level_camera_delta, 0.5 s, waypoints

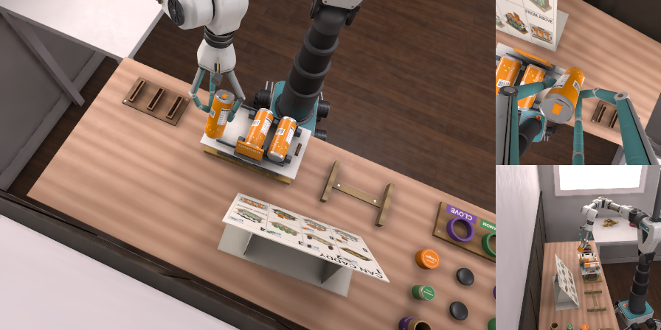R -40 758 425, -9 96 -25, -88 4 48, 31, tips 0 -54 200, 5 3 195, -5 3 196. Base. Camera 991, 7 94 34, 100 -7 0

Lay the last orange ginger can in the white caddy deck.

R530509494502486503485t500509499i492493496m508495496 B500500500
